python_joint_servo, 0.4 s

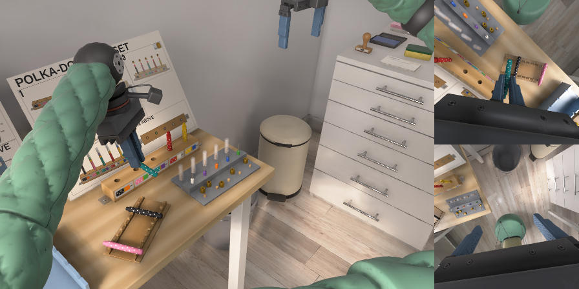R joints 94 34 -63 113 -75 116 -97, 636 -80 308, 0 0 -100, 0 -100 0, 110. L joints 87 63 -76 109 106 -104 -97, 685 360 132, -20 -12 -97, -57 82 1, 11. Torso joints 441. Camera 108 635 620, 61 -53 -59, -65 -76 1
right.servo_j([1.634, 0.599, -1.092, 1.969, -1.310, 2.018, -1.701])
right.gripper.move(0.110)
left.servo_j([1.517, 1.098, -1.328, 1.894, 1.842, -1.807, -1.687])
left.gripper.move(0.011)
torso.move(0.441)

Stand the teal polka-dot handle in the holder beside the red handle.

right.servo_j([1.631, 0.600, -1.093, 1.971, -1.313, 2.016, -1.701])
left.servo_j([1.583, 1.068, -1.349, 1.988, 1.589, -1.786, -1.610])
left.gripper.move(0.000)
torso.move(0.443)
